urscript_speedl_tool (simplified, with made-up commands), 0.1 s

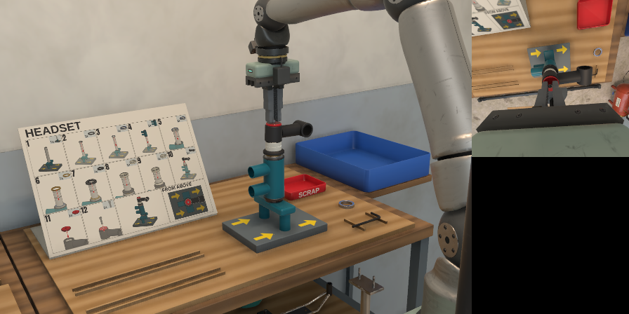R 74 291 1200, 0 100 0, 87 0 49, 9. Camera 581, -1 30 95, 100 3 0

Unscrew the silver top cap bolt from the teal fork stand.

speedl(in_tool([0.000, 0.000, 0.000, 0.00, 0.00, 0.00]), a=5)
rq_move(200)
